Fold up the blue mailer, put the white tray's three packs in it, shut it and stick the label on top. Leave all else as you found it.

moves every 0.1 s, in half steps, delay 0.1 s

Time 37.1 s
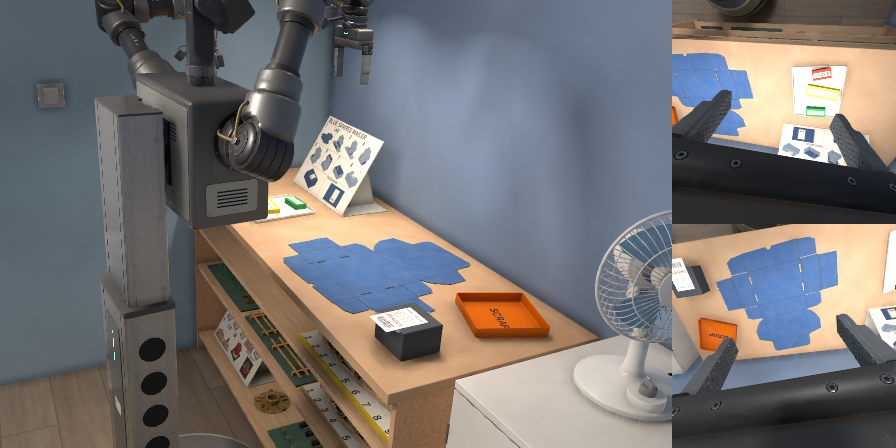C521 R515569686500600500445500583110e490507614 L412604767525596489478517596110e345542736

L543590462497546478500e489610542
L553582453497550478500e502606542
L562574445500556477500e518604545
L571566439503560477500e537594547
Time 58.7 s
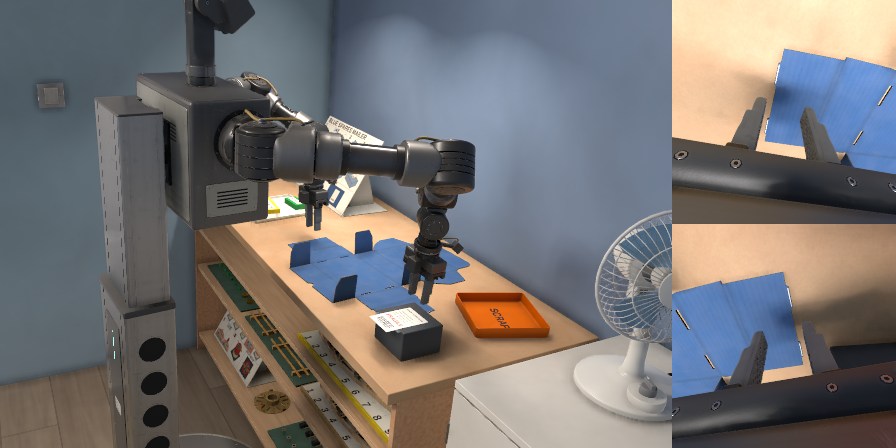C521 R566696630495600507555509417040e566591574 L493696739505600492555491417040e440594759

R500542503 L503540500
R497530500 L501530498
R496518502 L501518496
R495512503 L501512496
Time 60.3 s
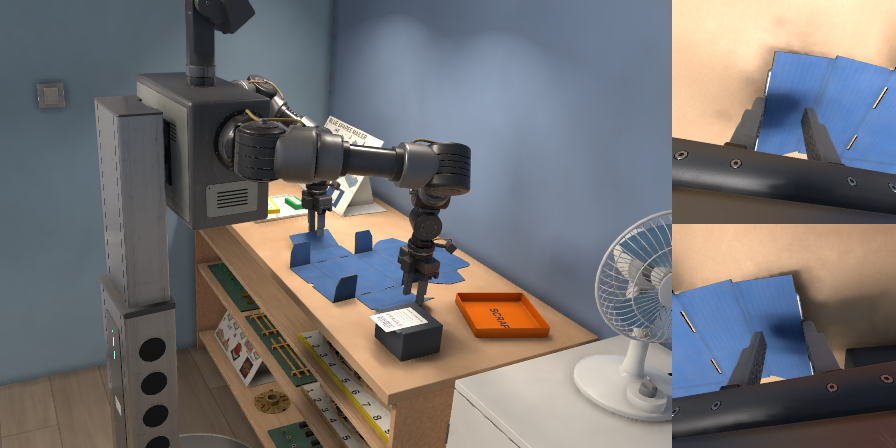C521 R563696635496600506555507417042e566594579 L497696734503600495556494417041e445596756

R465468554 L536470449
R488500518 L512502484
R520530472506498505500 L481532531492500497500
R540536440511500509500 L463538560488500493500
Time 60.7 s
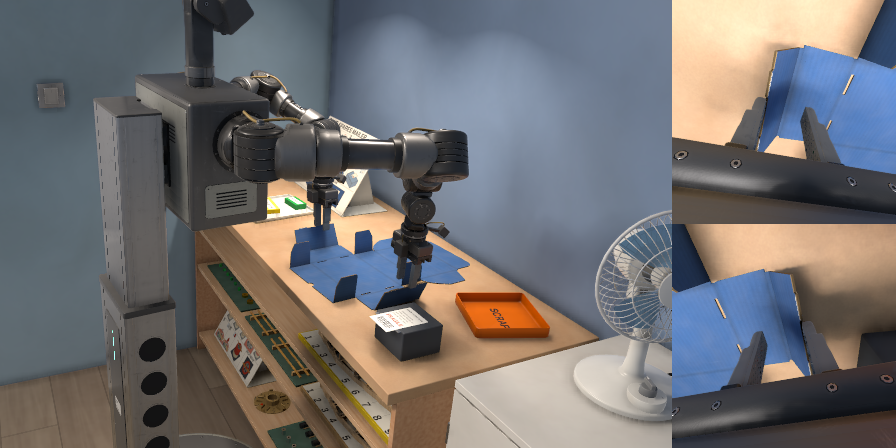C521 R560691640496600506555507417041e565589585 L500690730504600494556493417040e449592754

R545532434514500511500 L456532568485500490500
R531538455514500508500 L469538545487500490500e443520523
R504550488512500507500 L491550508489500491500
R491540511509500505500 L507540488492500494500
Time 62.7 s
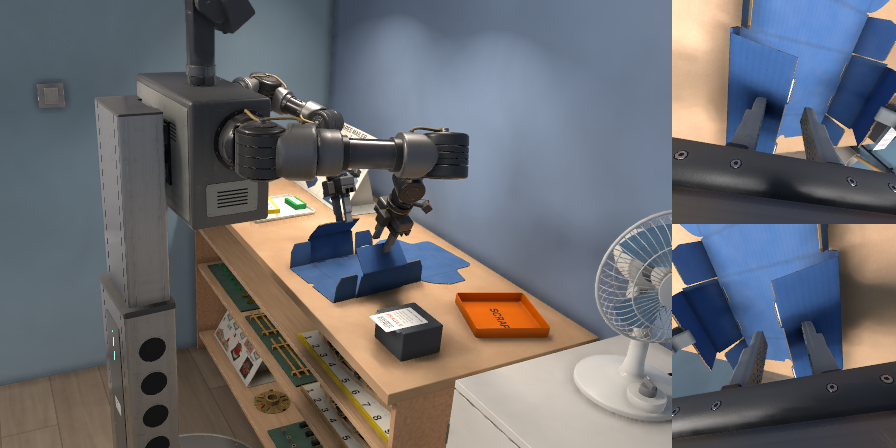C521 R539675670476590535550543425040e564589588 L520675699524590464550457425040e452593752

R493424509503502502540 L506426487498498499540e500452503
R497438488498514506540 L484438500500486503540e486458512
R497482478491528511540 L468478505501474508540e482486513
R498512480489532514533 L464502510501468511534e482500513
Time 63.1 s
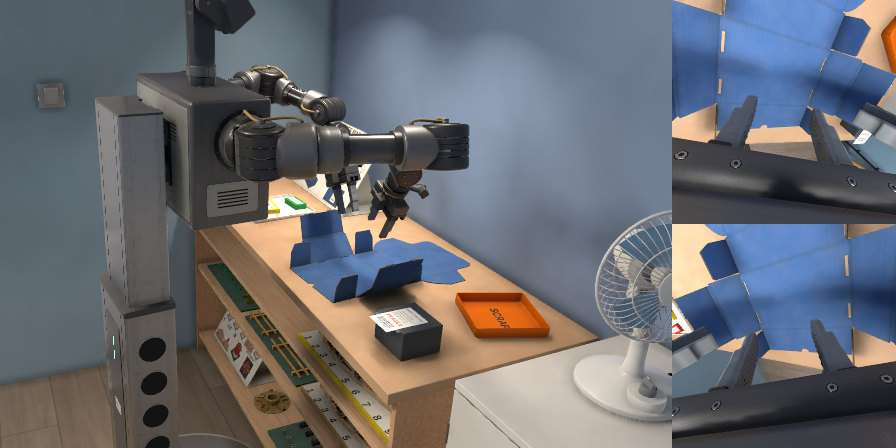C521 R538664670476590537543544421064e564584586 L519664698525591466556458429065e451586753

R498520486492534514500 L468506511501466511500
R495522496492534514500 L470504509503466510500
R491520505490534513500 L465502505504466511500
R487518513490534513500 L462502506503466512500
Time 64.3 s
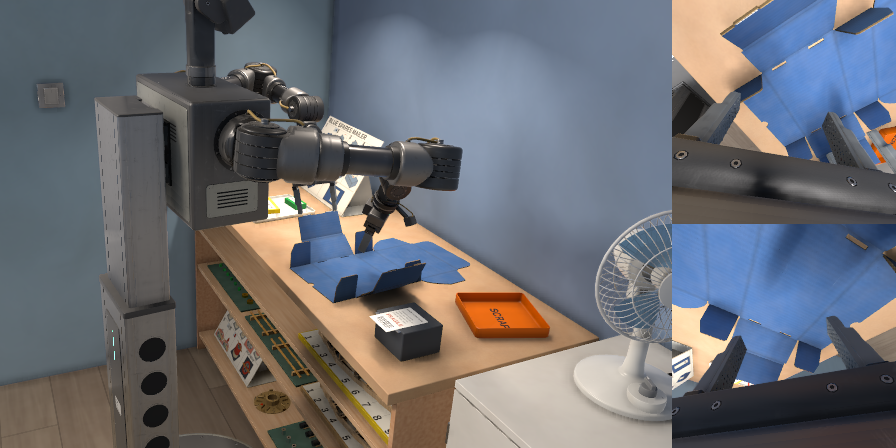C521 R533676675476590536463525411090e562596592 L497667702520597488597479491092e446585756

R491516518492534514500 L476524488501466511500e526504487
R492516517493534512500 L481524485501466511500e529504482
R489518517490534513500e493512505 L482526483503466512500e537496476
R491516518490534513500e489522520 L484526482504468511500e540492473
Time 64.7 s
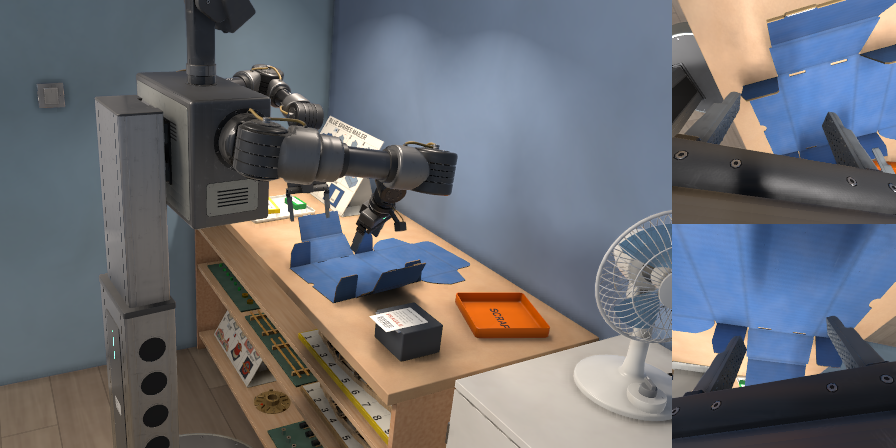C521 R531680680476590536436513424090e560601597 L491673699512599495598489519092e453586752

R491514518490534513500e488526518 L485524483503466510500e537498473
R491518518492534514500e488524518 L485526480501466511500e533508475
R491516518493530512500 L484528482501466511500e534506473
R494510511495518506500 L485528483503466510500e535500472
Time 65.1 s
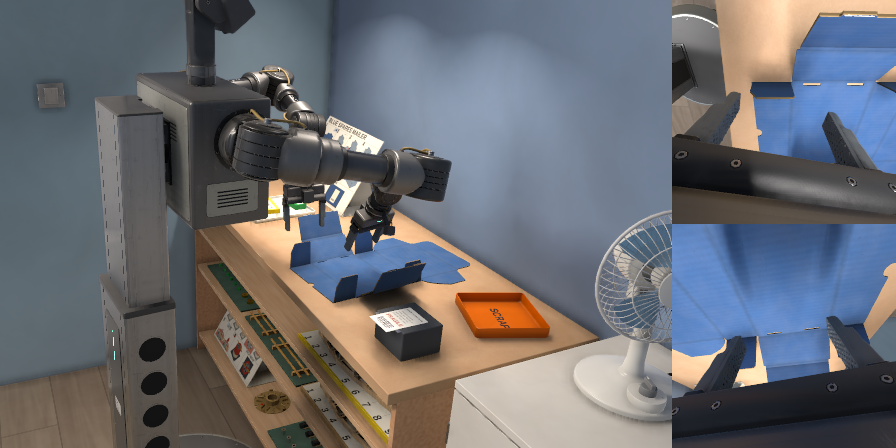C521 R529684684476590535418501442090e558606601 L488679695505600499590496543092e461586746

R499502502499506502500 L487524484503470510500e530500475
L492514488502482507500e517508485
R500500500500500500500 L497504495e505504497
hold
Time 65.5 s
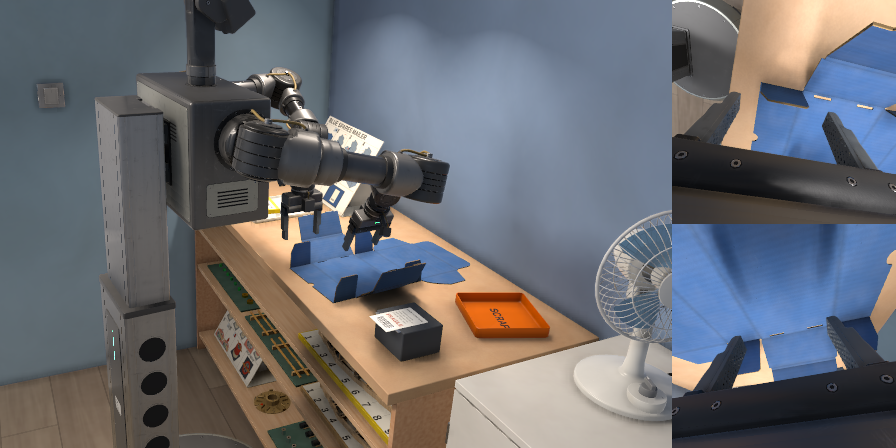C521 R529684684477591535417500444090e557606601 L486683692500600500583500556092e465587742

hold
R500498500
hold
R500498497
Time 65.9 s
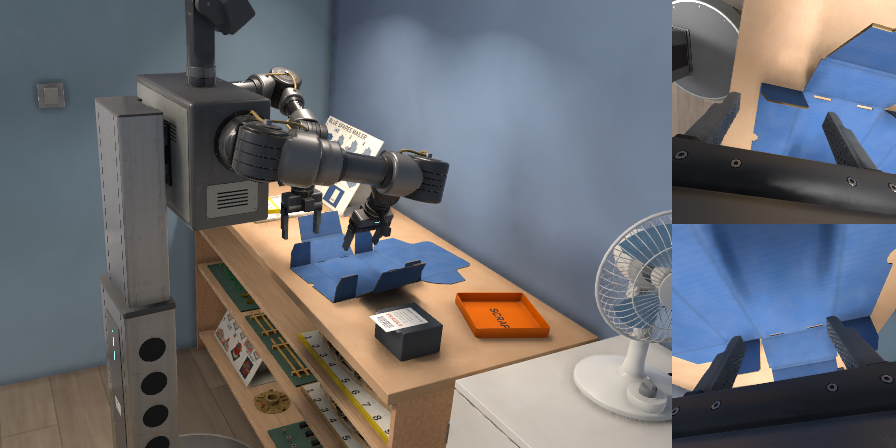C521 R529684684477591535417500444090e557606601 L486683693500600500583499555092e465587742

R500498497
hold
hold
R488522518 L500520500
R474544538 L501542498
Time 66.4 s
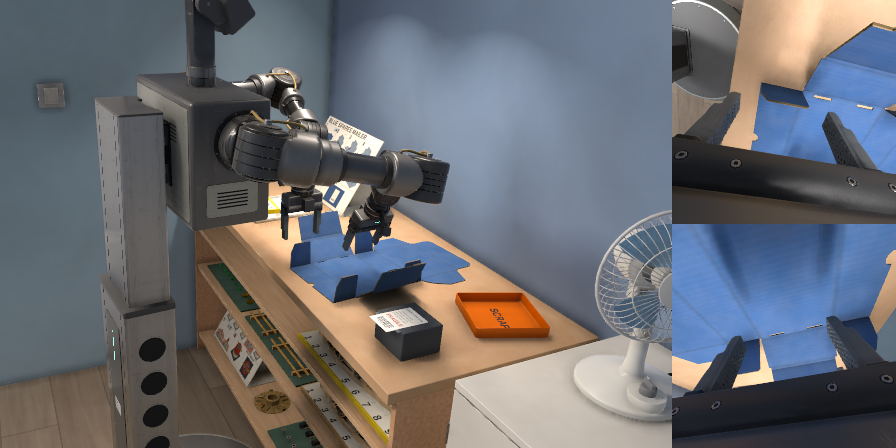C521 R529684684477591535417500444090e557606601 L486683693500600500583499555092e465587742

R468554546 L501552498
R472552544 L500550500
R478560531 L500550497
R486562517 L501544496
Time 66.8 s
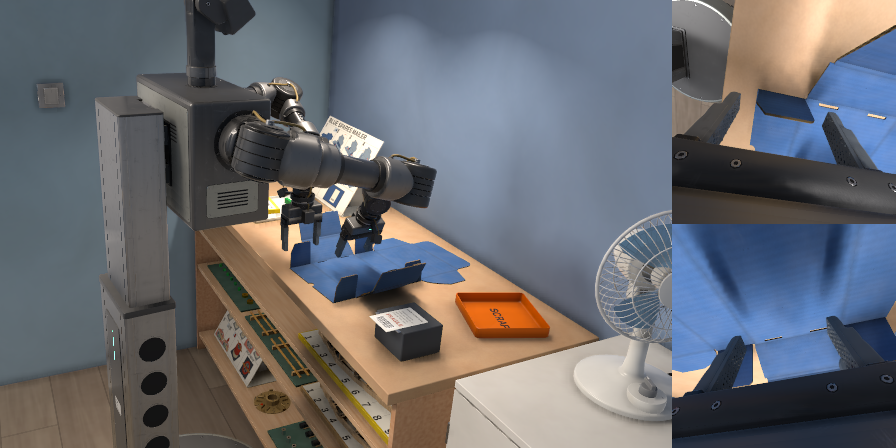C521 R523694693476591535417500444090e551613610 L486693693500600500583500555092e465595741

R495550506 L502526497
R499532502 L501508498
R500522500
R498522499 L499500502500500500488
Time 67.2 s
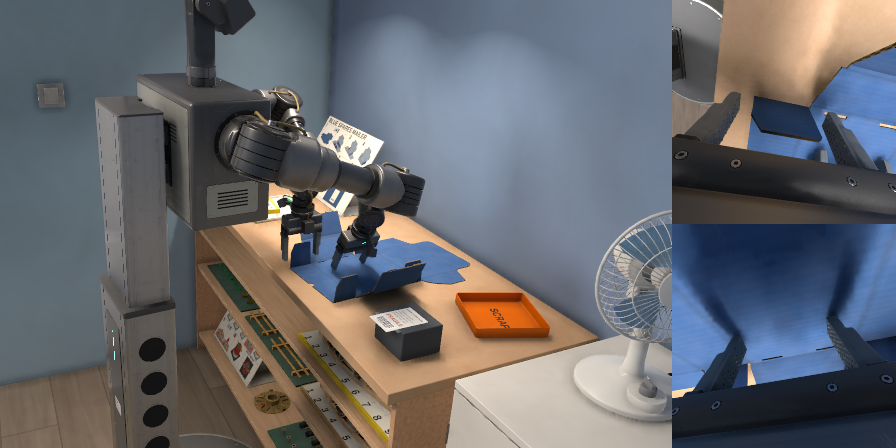C521 R521705695476591535417500444090e546620614 L487699692500600500583500555092e465600741

R498524499 L500500503
L506500505
L515498510
L520498513
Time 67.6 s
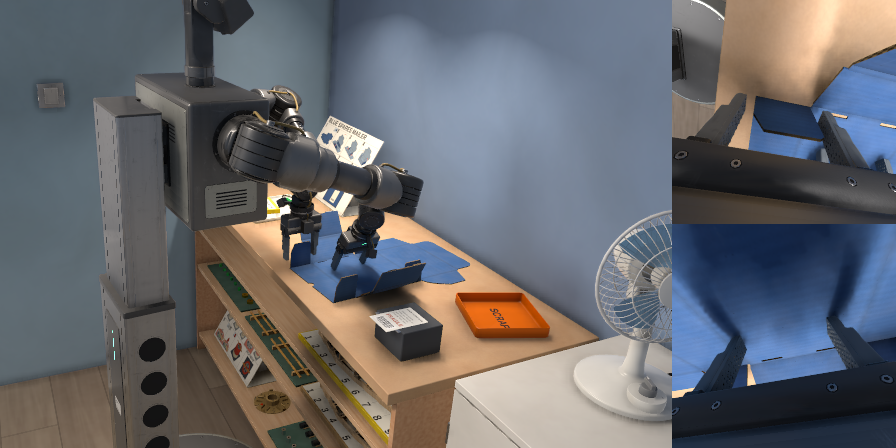C521 R521705695476590536417500444090e546620614 L487699692500600501583499555080e465600741

L516496512
L513490510
L517480511
L523474516e502472501
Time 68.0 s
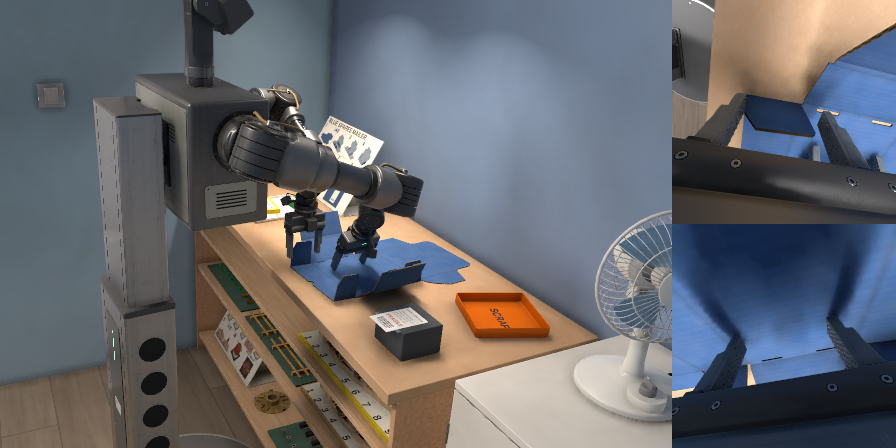C521 R521705695476590536417500444090e546620614 L489697693500600500583500555081e465599741

L531472519e502464504
L538472526500498497500
L545476531
L549480534
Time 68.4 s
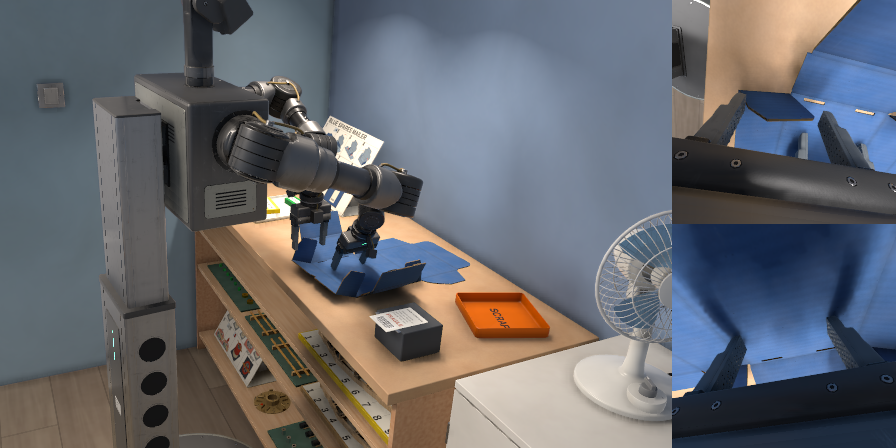C521 R521705695476590536417500444090e546620614 L493691696499600499583501555081e466593742

L551492536
L554498535
L549508531
L543514529
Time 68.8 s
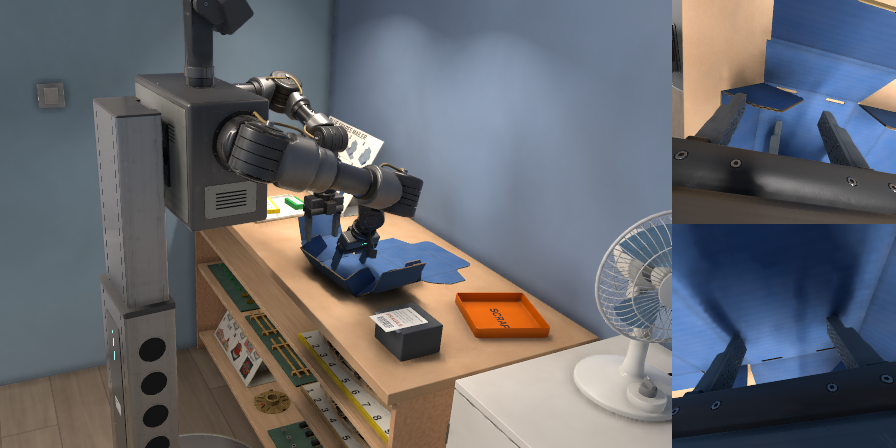C521 R521705695476590536417500444090e546620614 L502687702499600499583501556081e466589741

L537518527
R497518498498500499460 L531520522
R492494494498500499460e505490497 L519516515
R483464489498500499460e515474491
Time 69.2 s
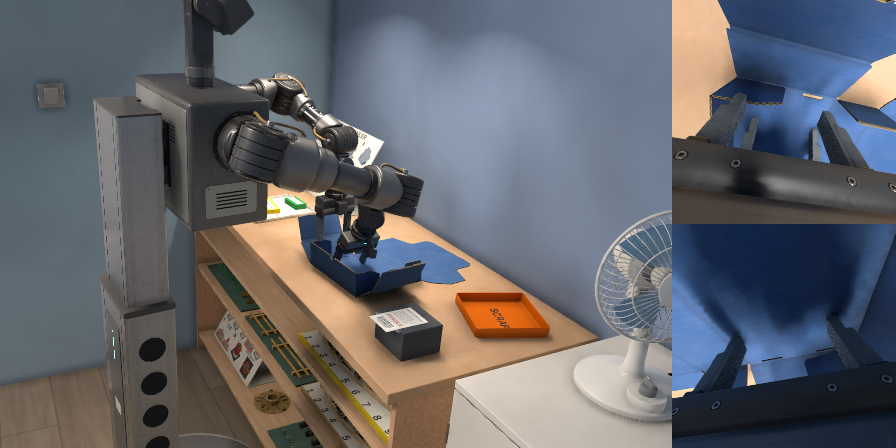C521 R521705695476590536417500444090e546620614 L510689707500600499583501556080e468590739

R480438489500500500463 L502508504
R480430487500500500500
R482432488
R480436487
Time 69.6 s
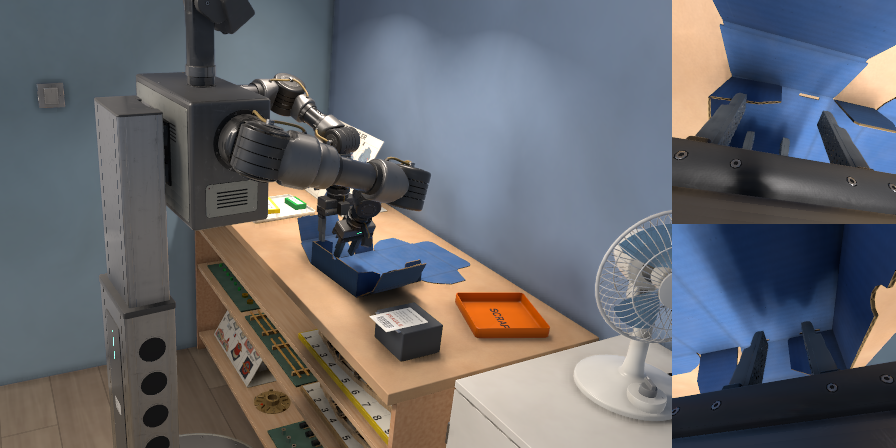C521 R517692692477591535417500445038e551612611 L511689707500600499583501556080e468590739

R469452481
R458466472
R449486464
R448506466e502510491
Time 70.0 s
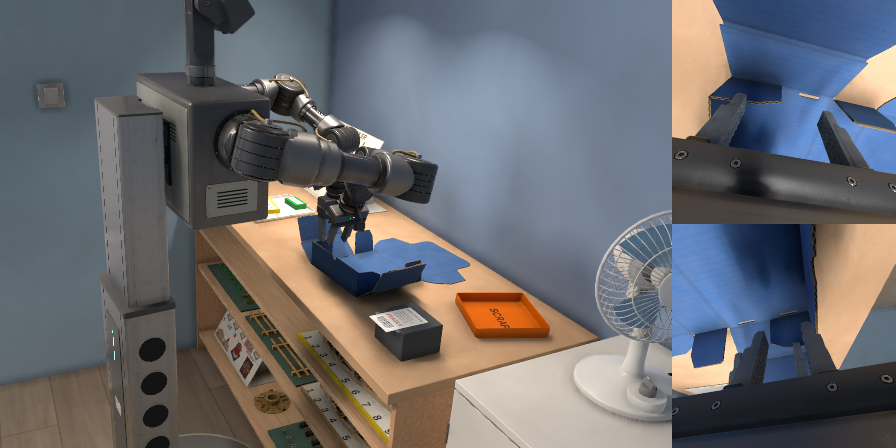C521 R509682687477591536417501445038e553610609 L511689707500600499583501556080e468590739

R465536477e494522498
R486560492
R499570502
R503568502
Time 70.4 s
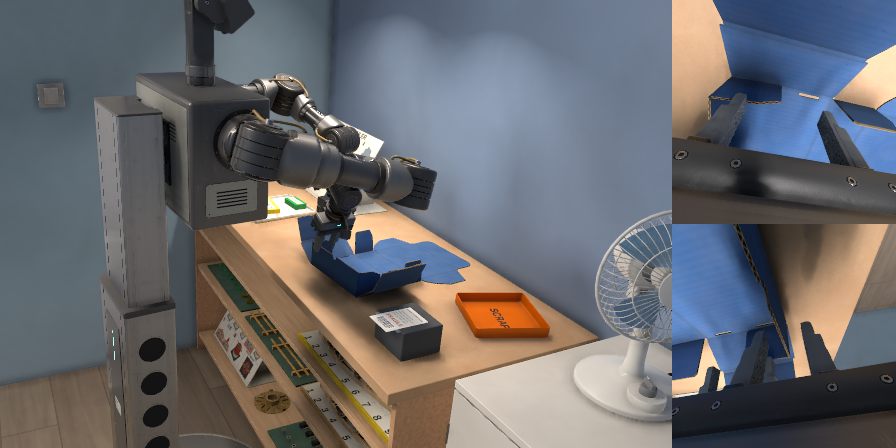C521 R503689683477591535417500444038e552614608 L511689707500600499583501556080e468590739

R503542502
hold
hold
R500500500500500500462
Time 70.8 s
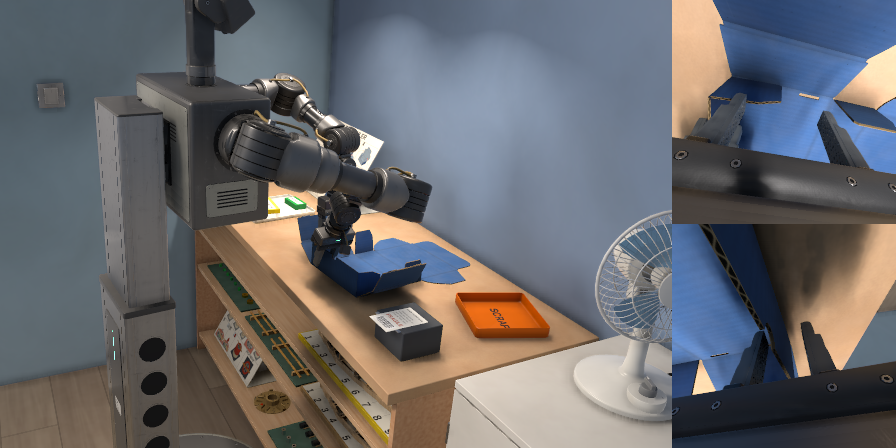C521 R503698683477591535417500444038e550620607 L511689707500600499583501556080e468590739

hold
hold
hold
hold
hold
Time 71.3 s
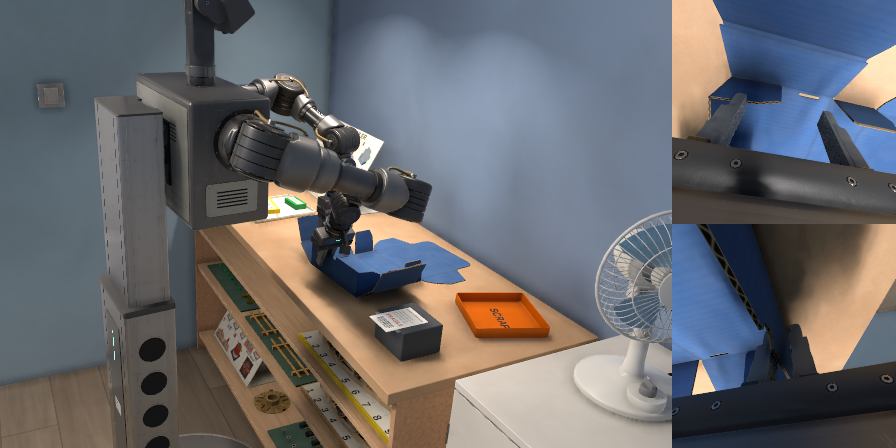C521 R503698683477591535417500444008e550620607 L511689707500600499583501556080e468590739

hold
hold
L500504503
L496482502
L498462503502500497514
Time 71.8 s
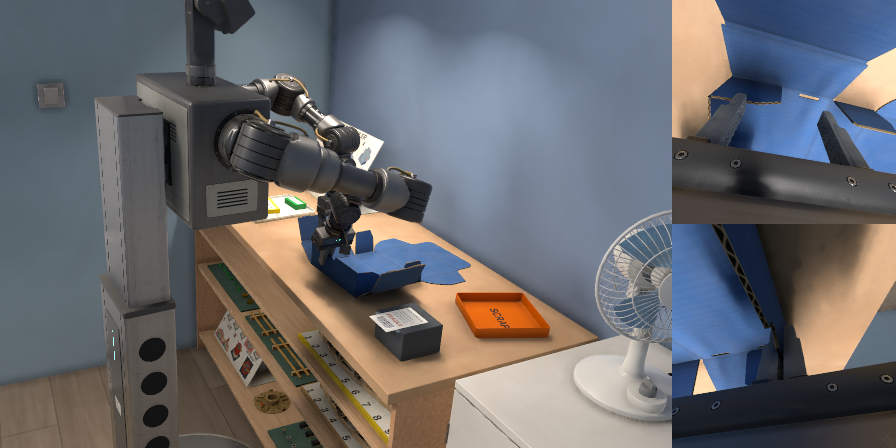C521 R503698683477591535417500445002e550620607 L510688707500600499583501556080e468589740

L525466520
L554484538e519484479
Re500498500 L571496549
L574500549
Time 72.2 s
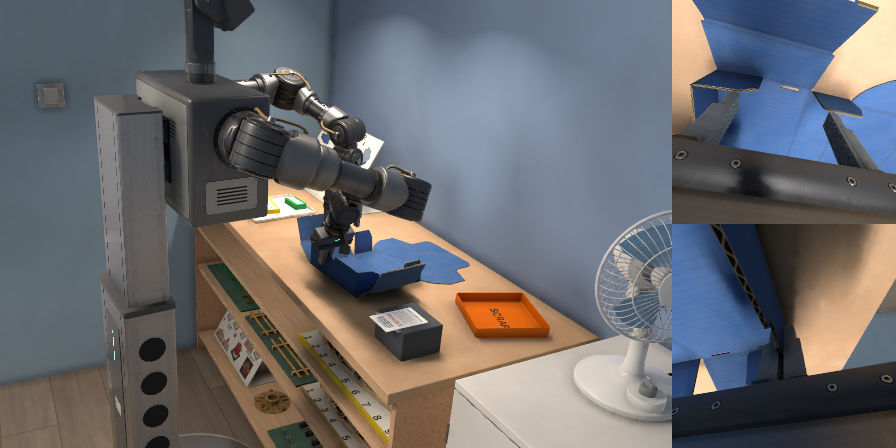C521 R503698683477591535417501444002e549620607 L518682713500600500583500556094e469586739

L573500550
L569494548
L542498528
hold
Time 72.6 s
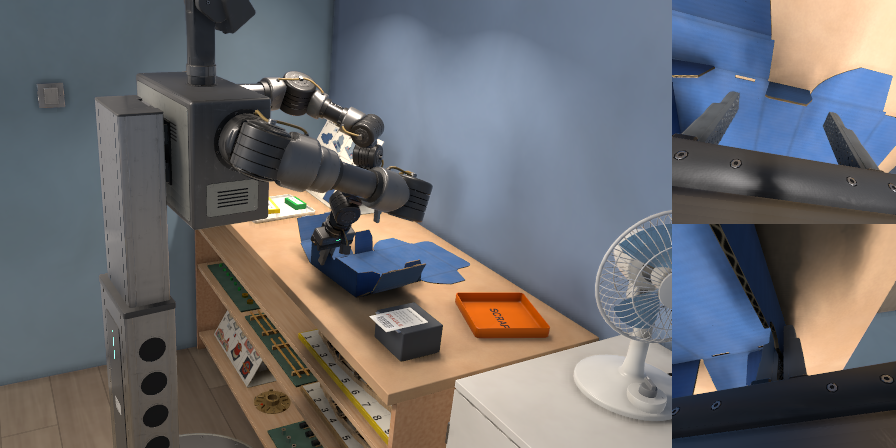C521 R503698683477591535417501444002e550620607 L533682723500600499583500556094e476587730

hold
hold
hold
hold
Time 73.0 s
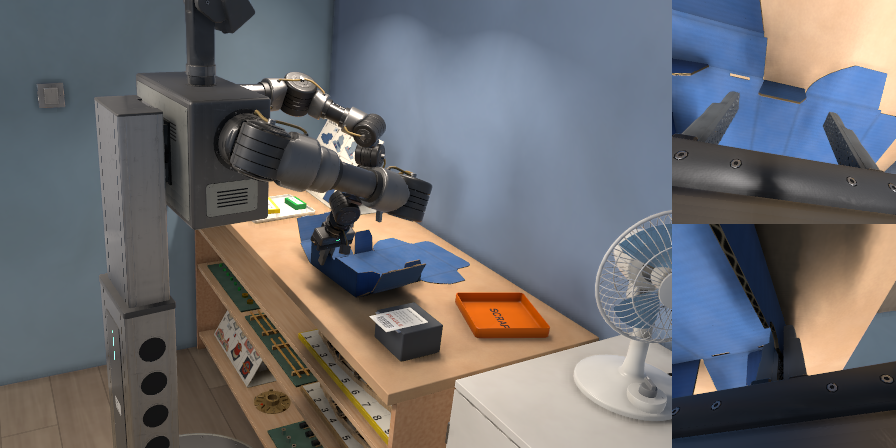C521 R503698683477591535417501444002e550620607 L533682723501600500583499556094e477588729

hold
L499502502
hold
hold
hold
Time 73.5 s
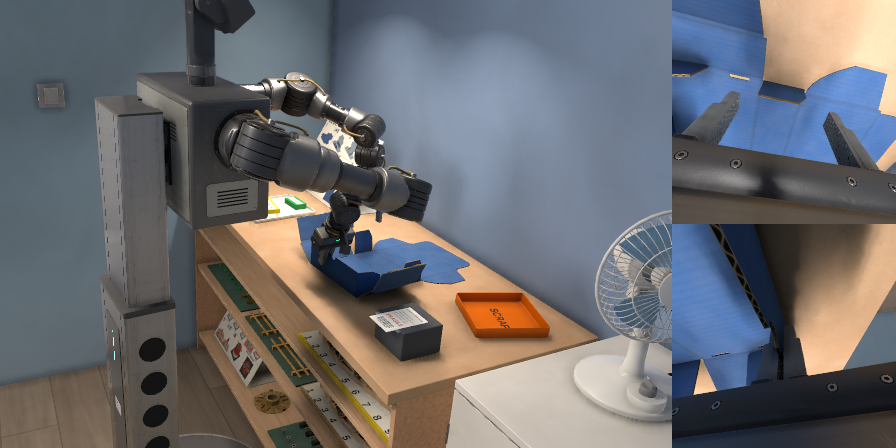C521 R503698683477591535417501444002e550620607 L533683724501600500583499556094e477588729

hold
L500532500
L500566500e512540484
L500580500
L502570501500500500486
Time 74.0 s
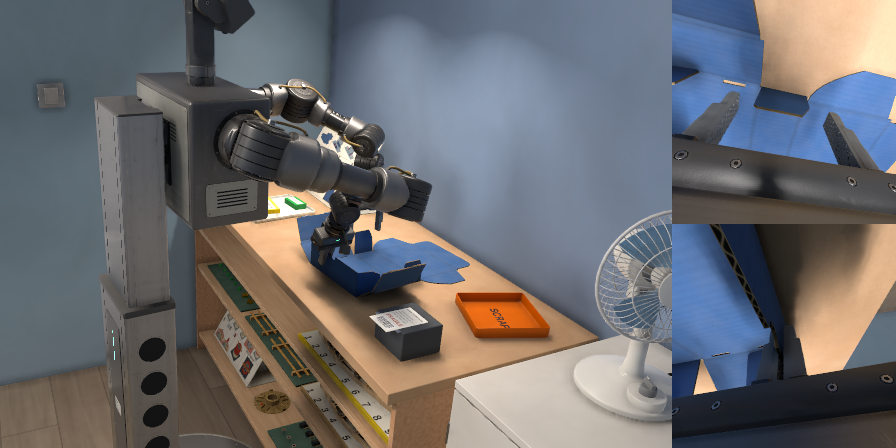C521 R503698683477591535417501444002e550620607 L533694724500600500583500556094e479595726

L498540499
L495510496
L488496493
L483496489
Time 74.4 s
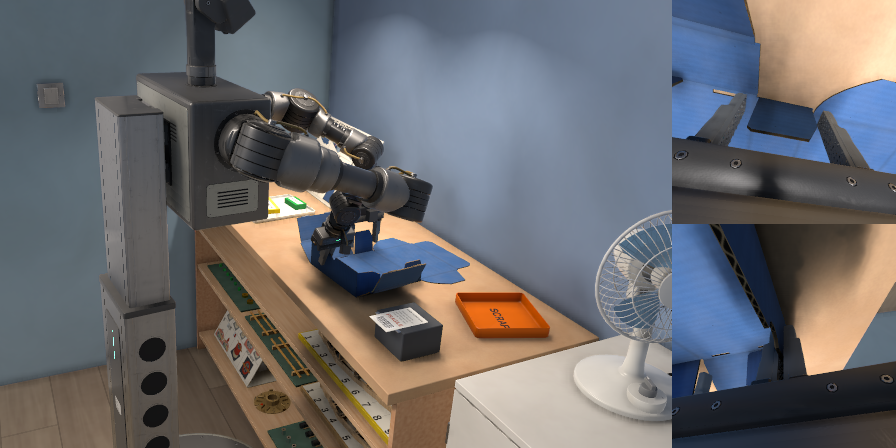C521 R503698683477591535417501444002e550620607 L532699723500600500583500556080e478598726

L486494492
L489490491
L487482490
L483474486
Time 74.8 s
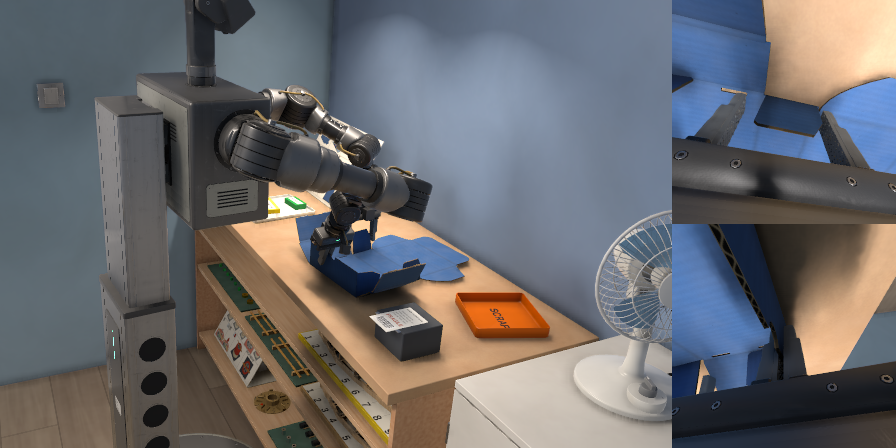C521 R503698683476591534418500443002e550620607 L530696721501600500583499556081e476596729

L474470482
L466472475
L461476472
L457484468
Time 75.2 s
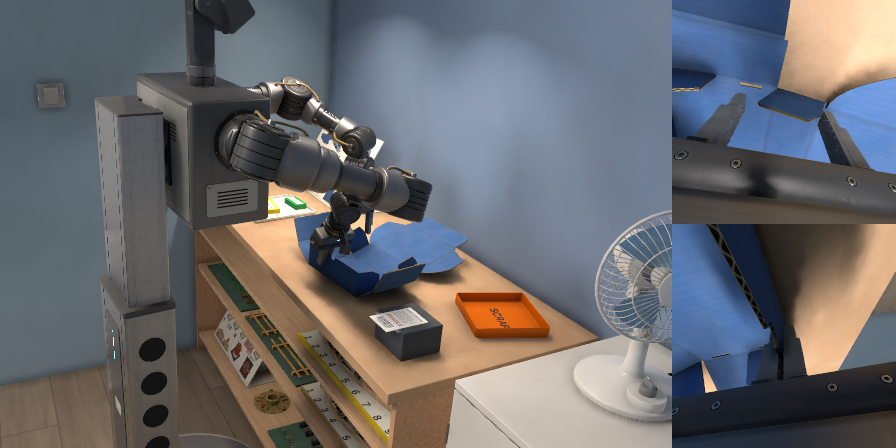C521 R502698682475591534418499443002e550620607 L526690718502600501583497556081e474592733

L452492467
L452498467
L454508468e491502511
L458516472e495504506
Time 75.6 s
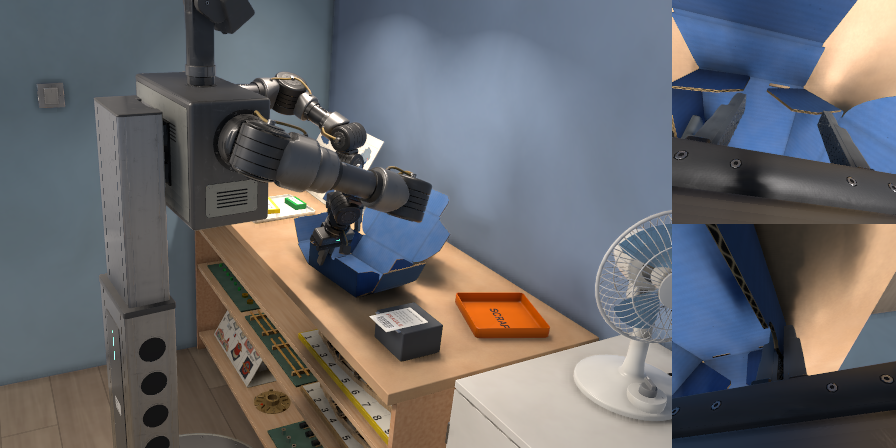C521 R502698682475591534418499443002e550620607 L517687712503600502583497556081e469589738

L460522476
L467526481495500506479
hold
L496520502
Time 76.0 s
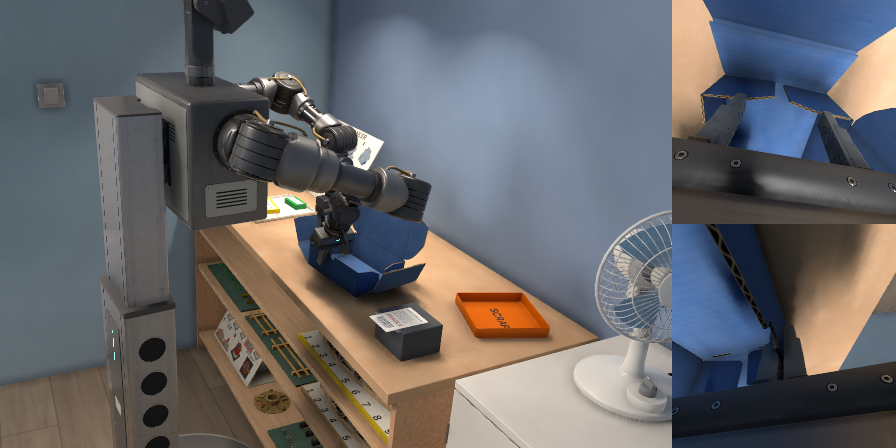C521 R502698682476591535418500443002e550620607 L510688707502600501583497556076e467590740

hold
hold
hold
R506500502501502498533
hold
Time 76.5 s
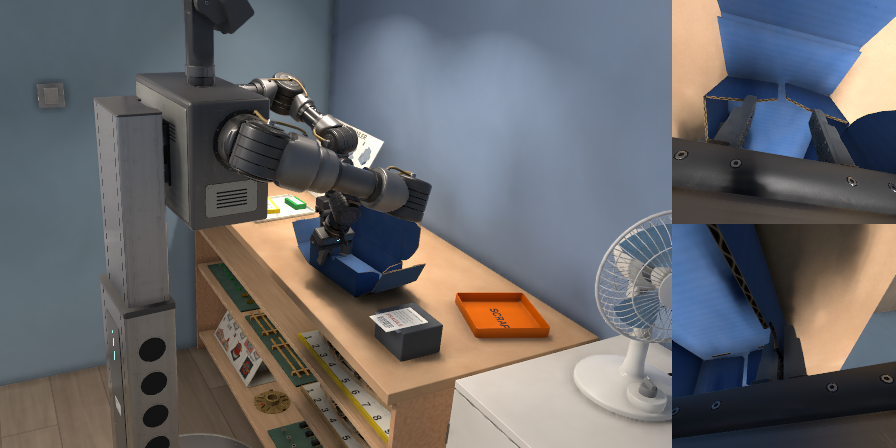C521 R503698683476591535417500444002e550620607 L510689707501600500583499556060e468590740

hold
hold
R500502503
hold
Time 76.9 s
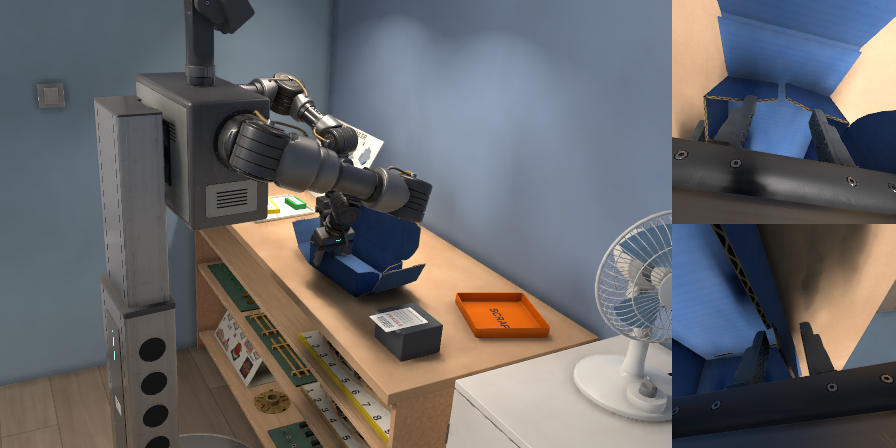C521 R503698683477591535417501444035e550620607 L510689707501600500583499556060e468590740

R500478503
R502434501
R507412495498496499500
R510418485501486496500
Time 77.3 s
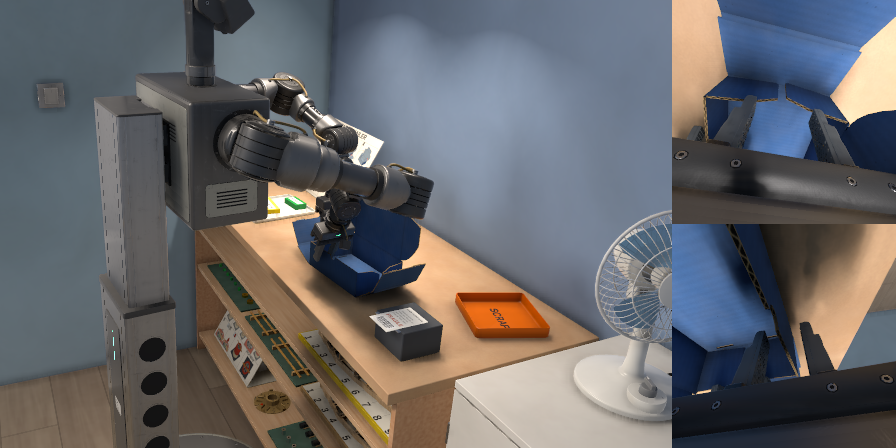C521 R503692683477591536417501444035e551617607 L510689707501600500583499556060e468590740

R515444468502476491500
R524470450503470490500
R530490440503468487500e527474453
R530498437503466487500e527478447
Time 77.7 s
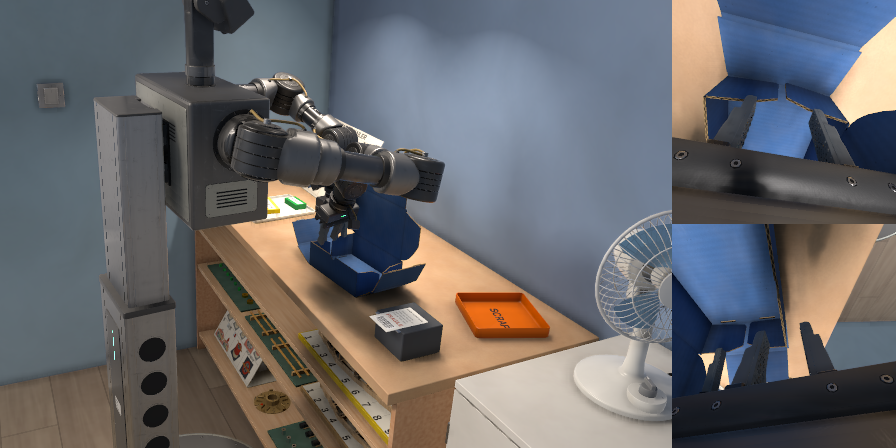C521 R506678676477591534427507432035e556606603 L510689707501600500583499556060e468590740

R530498437503466487534e524480447
R527498437503466487500e522482446
R527496437504466485500e521480445
R530496437506466487500
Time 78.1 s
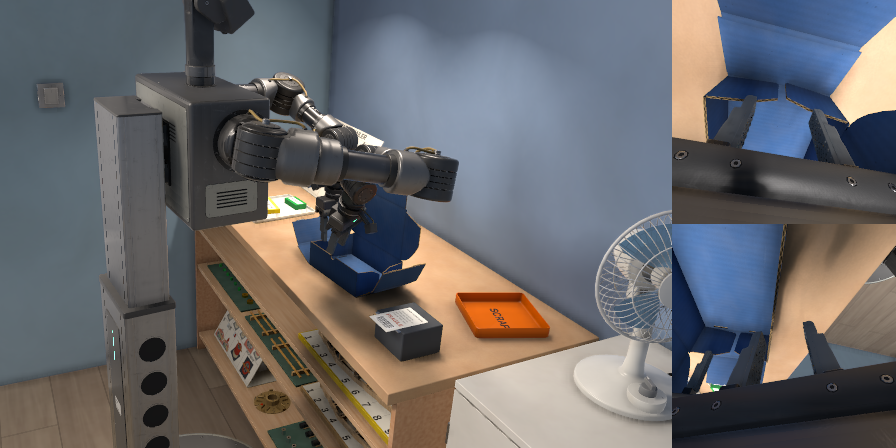C521 R512678661479593531448516416050e562602592 L510689707501600500583499556060e468590740

R530498437503466487500
R531498438503466487500
R533498439503466487500
R536500439503466487500
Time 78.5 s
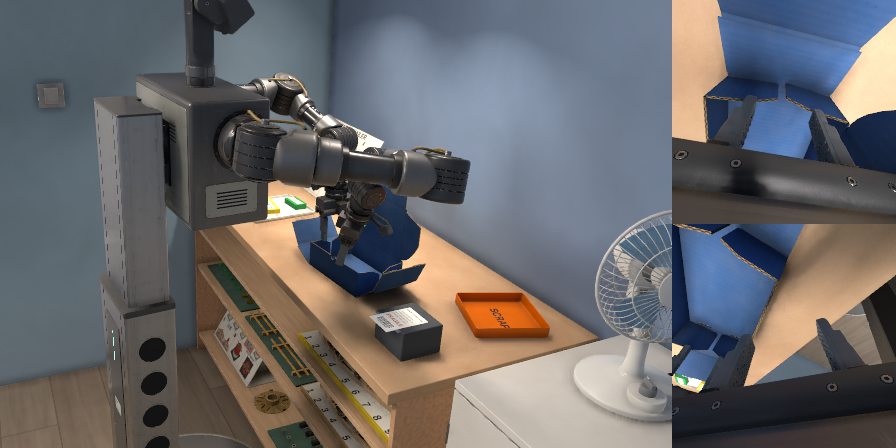C521 R518677647481594529473523407069e565599578 L510689707501600500583499556060e468590740

R537502440503468487500
R539504442504468485500
R541504443506466487500
R541504443504466488500
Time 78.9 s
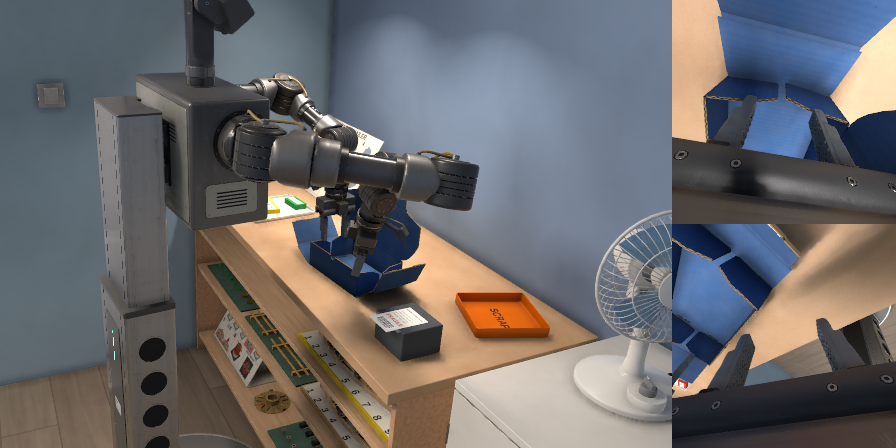C521 R527677632484595527503528404069e566597559 L510689707501600500583499556060e468590740

R541506443503466487500e495484432
R541506443504466485500e491484434
R541504446504466485500e488492432
R542504444503466487500
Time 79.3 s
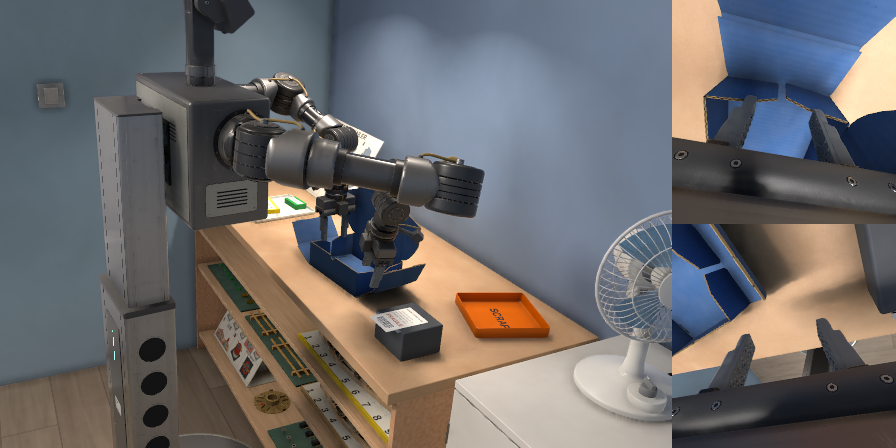C521 R536678619487595527530530409069e564594544 L510689707501600500583499556060e468590740

R542504444503468487500
R546506445504470485500
R563506463508478483500
R585508496513488480500
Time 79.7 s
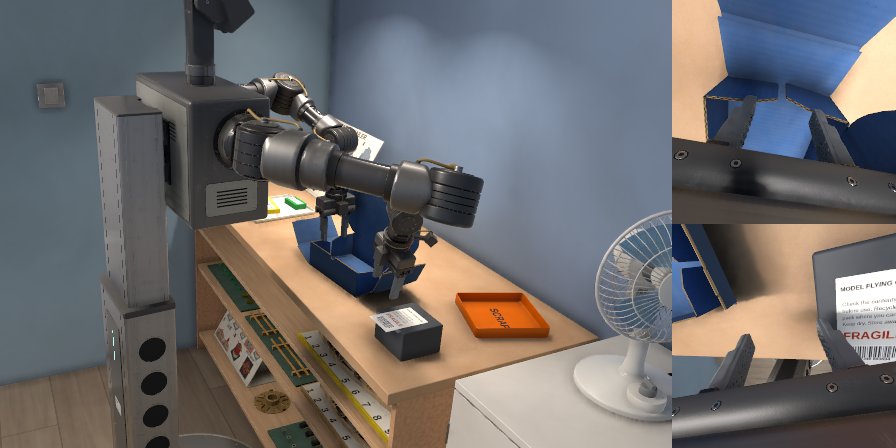C521 R544678608490596527551528419069e561594533 L510689707501600500583499556060e468590740

R597510526517496478500
R598514547517500478500
R590530554517500478500e505522517
R577554551519500477500e502536517
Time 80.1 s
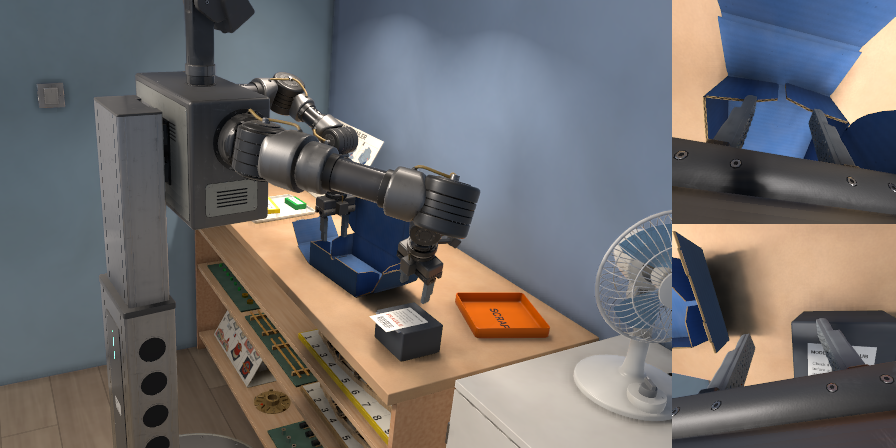C521 R563680611503593537560529425069e559596528 L510689707501600500583499556060e468590740

R543556555515500481500
R499534571510500487500
R478514567506500492500
R482504539
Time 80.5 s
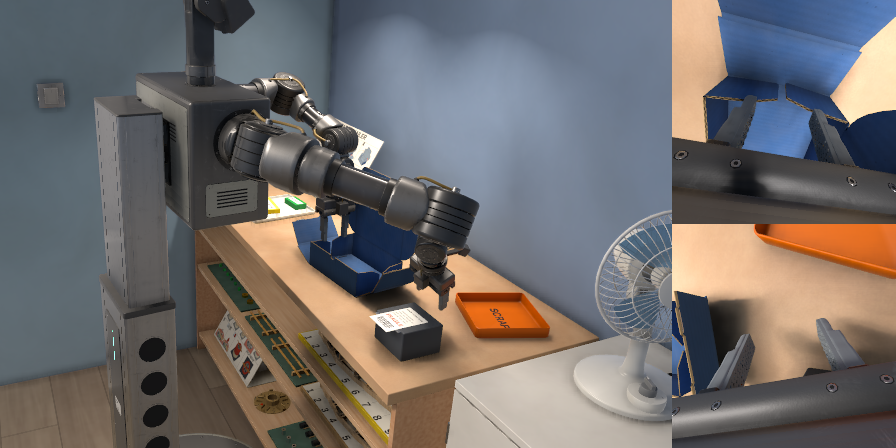C521 R573690624514587547564528428069e560604534 L510689707501600500583499556060e468590740

hold
hold
hold
hold
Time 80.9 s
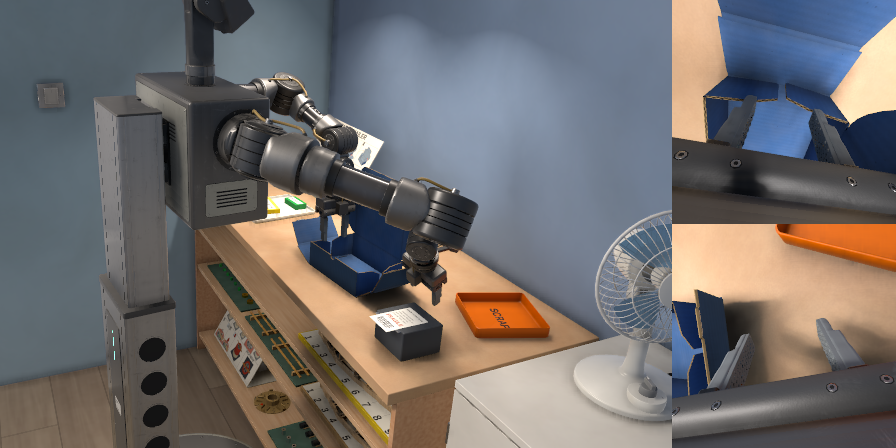C521 R570690628516586548564528429069e561605537 L510689707501600500583499556060e468590740

R502502504
R502502507
hold
R500502503
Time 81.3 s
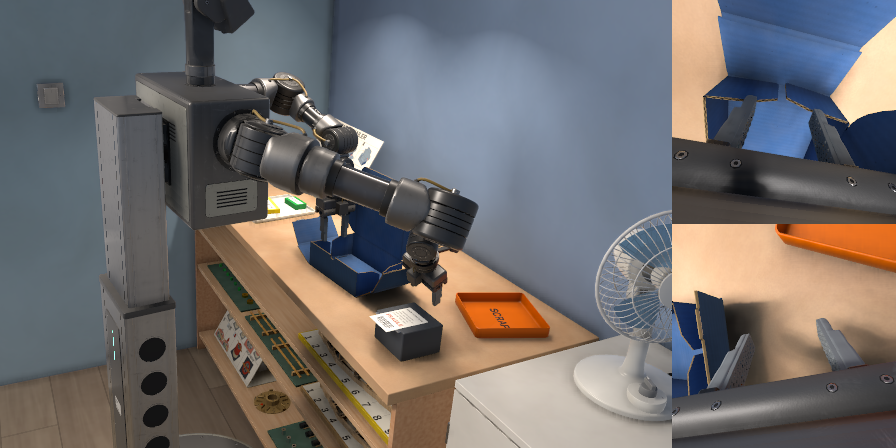C521 R570690629516586548564528429069e561606538 L510689707501600500583499556060e468590740

hold
hold
R486490540512494507500
R470478576522490515500
R462466580514492511500
